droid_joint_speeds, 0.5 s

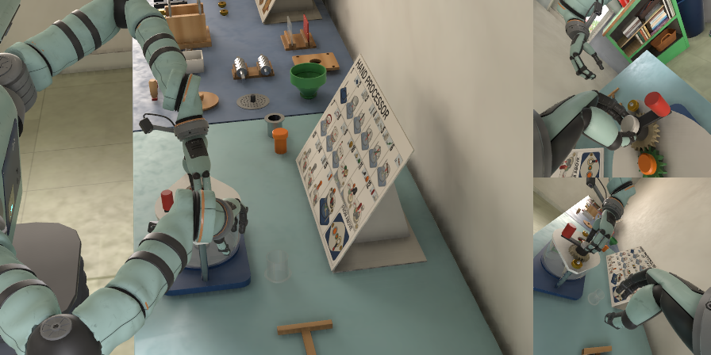R joints 62 76 -46 121 106 -50 9, 471 -139 208, 13 22 -97, 48 84 26, 36, tips 12 15 105, 20 63 105, 5 64 106. L joints 102 64 -92 120 109 -40 11, 424 50 168, -1 -3 -100, -27 96 -2, 21, tips 12 -21 104, 19 -57 105, 6 -54 105. Torso joints 236. Base. Camera 419 -1298 1082, 8 83 -55, 99 -12 -4

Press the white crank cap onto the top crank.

[0.00, 0.00, 0.00, 0.00, 0.00, 0.00, 0.00, 0.55, 0.000, 0.000, 0.000, 0.000, 0.000, 0.000, 0.000, 0.000, 0.000, 0.00, 0.00, 0.00, 0.00, 0.00, 0.00, 0.00, 0.65, -0.007, 0.059, 0.020, 0.005, -0.039, 0.011, 0.002, -0.026, 0.010, 0.000, 0.000, 0.000, 0.000]
